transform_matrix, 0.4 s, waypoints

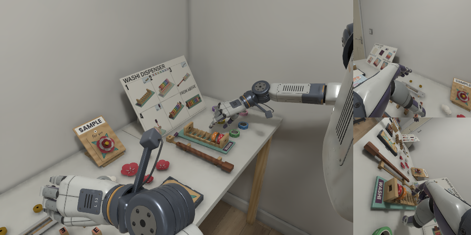R 441 -445 61, 49 2 -87, 56 76 33, 41, tips 15 8 124, 15 86 126, 6 43 74, -10 39 64, -22 40 57. L 539 171 254, 61 -50 -61, -77 -57 -30, 96, tips 15 12 123, 21 -106 124, 4 -106 125, -13 -107 122, -28 -104 102. Base. Camera 221 396 597, 39 -78 -50, -90 -43 -3
right matrix: -0.670 0.561 0.487 0.441 0.650 0.760 0.019 -0.445 -0.359 0.330 -0.873 0.061; gripper: 0.041; thumb: 0.015 0.008 0.124; index: 0.015 0.086 0.126; middle: 0.006 0.043 0.074; ring: -0.010 0.039 0.064; little: -0.022 0.040 0.057
left matrix: 0.193 -0.767 0.612 0.539 -0.655 -0.565 -0.502 0.171 0.731 -0.303 -0.611 0.254; gripper: 0.096; thumb: 0.015 0.012 0.123; index: 0.021 -0.106 0.124; middle: 0.004 -0.106 0.125; ring: -0.013 -0.107 0.122; little: -0.028 -0.104 0.102
base: 0.000 0.000 0.000

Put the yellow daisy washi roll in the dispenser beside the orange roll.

right matrix: -0.349 0.902 0.256 0.459 0.906 0.254 0.340 -0.529 0.241 0.350 -0.905 0.061; ring: -0.010 0.040 0.066; little: -0.021 0.039 0.060
left matrix: 0.193 -0.767 0.612 0.539 -0.655 -0.565 -0.502 0.170 0.731 -0.304 -0.611 0.254
